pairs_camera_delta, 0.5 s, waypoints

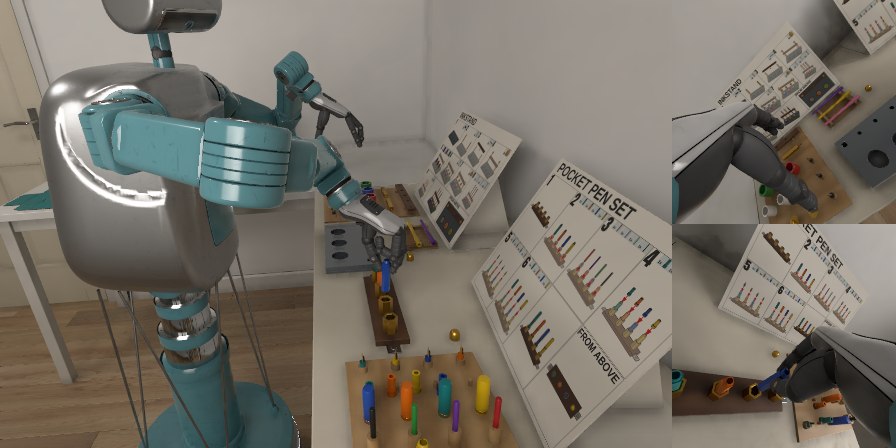R 89 76 781, 10 92 38, 88 10 -46, 1, tips 15 36 124, 15 61 125, 6 44 64. L 4 -214 1159, 7 91 40, -100 7 0, 96, tips 15 12 123, 21 -106 124, 4 -106 125. Base. Camera 492, -7 -91 -40

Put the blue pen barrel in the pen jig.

R: position x=+0 y=+7 z=+3 rotation rx=+0.2 ry=-0.1 rz=+0.0 grip=-1 thumb thumb_x=+1 thumb_y=+8 thumb_z=-2 index index_x=+1 index_y=-7 index_z=-2 middle middle_x=+0 middle_y=+0 middle_z=+0 | L: position x=+0 y=+0 z=-1 | base forward=+0 left=+0 turn_left=+0.0
